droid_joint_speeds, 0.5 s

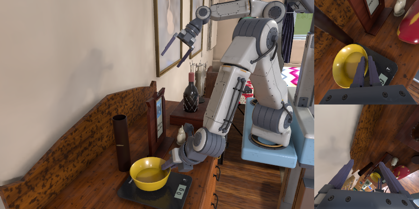R joints -14 -2 98 24 48 -107, 720 0 358, 49 43 -75, -76 -21 -62, 80. L joints 61 27 126 65 50 10, 604 403 71, 60 -34 -72, -72 -62 -31, 10. Torso joints 918. Camera 388 981 554, 36 -85 -38, -93 -37 -4

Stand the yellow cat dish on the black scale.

[0.00, 0.00, 0.00, 0.00, 0.00, 0.00, 0.00, 0.00, 0.08, 0.01, 0.07, -0.03, -0.11, 1.00, 0.000]
